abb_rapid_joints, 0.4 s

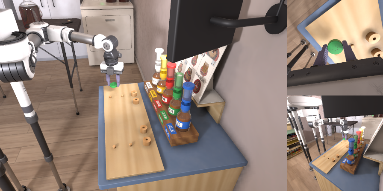R joints -103 93 94 123 90 85 80, 543 275 63, 0 1 -100, 99 -16 0, 40. Torso joints 617. Base. Camera 674 -652 606, 3 83 -56, 100 -3 1
MoveAbsJ [-103.3,93.2,93.5,122.7,89.8,85.3,80.0], vmax, fine, tool0;
g_MoveTo 39.7;
Set_torso [616.9];
Set_base [0.0,0.0,0.0];

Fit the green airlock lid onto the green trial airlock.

MoveAbsJ [-96.0,99.1,83.8,119.5,79.5,90.9,75.3], vmax, fine, tool0;
g_MoveTo 35.8;
